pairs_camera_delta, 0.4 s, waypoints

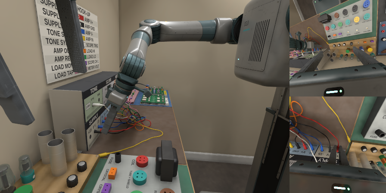R -146 123 588, -41 86 30, -11 27 -96, 10. L -137 -18 240, -3 81 58, -17 57 -81, 128. Base. Camera 367, 3 -96 -28

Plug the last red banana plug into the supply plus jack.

R: position x=-15 y=+28 z=+5 rotation rx=+0.0 ry=-1.3 rz=+0.1 grip=-10 | L: position x=+0 y=+0 z=+0 | base forward=+0 left=+0 turn_left=+0.0
